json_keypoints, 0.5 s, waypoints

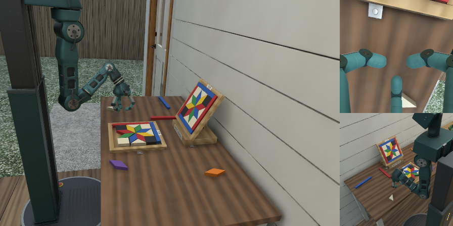R 323 27 872, 0 -13 -99, -93 36 -5, 35, tips 0 -26 137, 22 13 136, -22 13 136. Base. Camera 170 -1185 1431, 31 85 -42, 95 -30 9
{"arm": {"points": [322.9, 43.3, 991.4, 348.1, 17.4, 873.8, 297.0, 37.0, 871.2], "thumb": [0.0, -25.6, 136.6], "index": [22.2, 12.8, 136.0], "middle": [-22.4, 12.9, 136.2]}, "base": [0.0, 0.0, 0.000]}

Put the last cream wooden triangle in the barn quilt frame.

{"arm": {"points": [284.3, 159.5, 967.8, 311.3, 156.5, 847.7, 256.5, 161.9, 847.9], "thumb": [0.0, -25.9, 136.6], "index": [22.7, 13.0, 136.2], "middle": [-22.4, 12.5, 136.3]}}
